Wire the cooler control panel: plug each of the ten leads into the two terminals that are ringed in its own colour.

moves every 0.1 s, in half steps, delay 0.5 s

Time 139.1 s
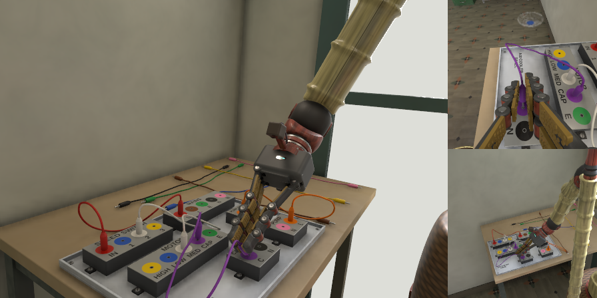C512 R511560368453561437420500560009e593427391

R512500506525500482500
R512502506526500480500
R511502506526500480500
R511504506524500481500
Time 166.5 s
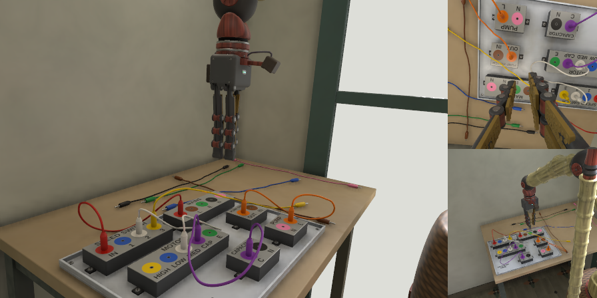C512 R506533412500600498450499413022e593412386

R573500549506582497500
R572504548508582497500
R571514550508582497500
R573526551506582497500
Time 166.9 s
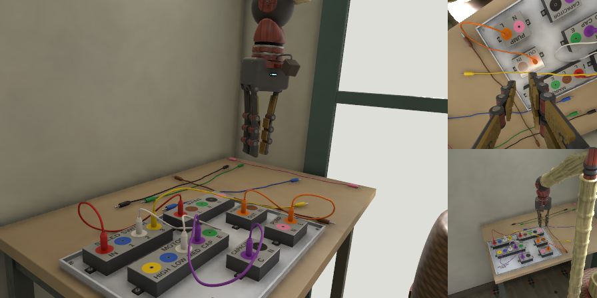C512 R522533422498600502409499459022e605408386

R573550551505580494500
R567572548505576494500
R556588540505562494500
R542592531505546494500
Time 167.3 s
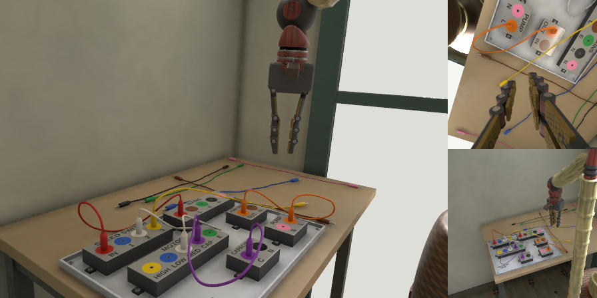C512 R538534433501600506402500520022e613406386

R530578520505532494500
R520556513505520496500
R511528506503510499500
R504508500
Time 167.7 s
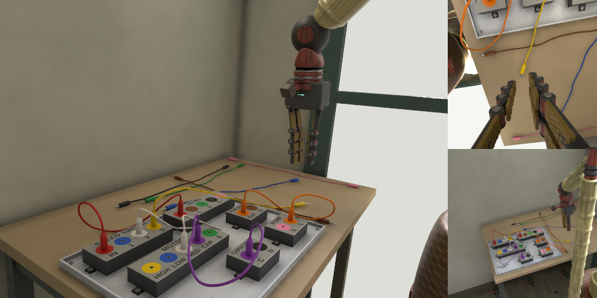C512 R553545444508599507431501573022e612409392

hold
hold
R478508486494500511500
R455518474490498520500
